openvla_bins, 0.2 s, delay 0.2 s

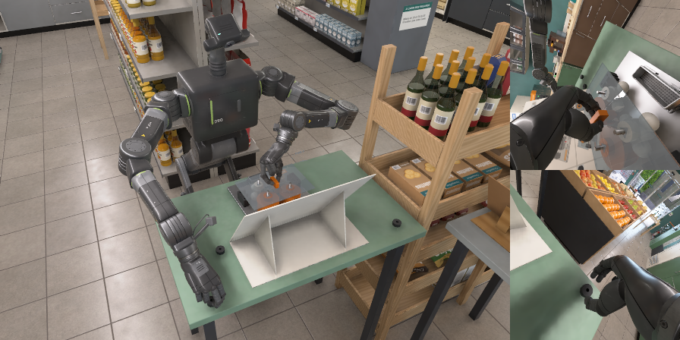R -124 348 1083, 1 78 62, 68 45 -58, 38, tips 15 22 124, 23 75 125, 6 74 125, -10 40 66, -21 39 59. L 69 37 1381, 18 95 24, 90 -26 35, 11, tips 16 -34 123, 23 -60 125, 7 -60 125, -10 -42 56, -22 -42 51. Base. Camera 992, -1 -78 -63

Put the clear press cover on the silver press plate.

128 132 131 128 128 128 76 127 123 130 128 124 129 128 128 130 128 128 129 128 128 130 128 128 128 128 128 128 49 128 130 128 128 126 128 128 126 128 128 128 128 128 128 128 128 128 128
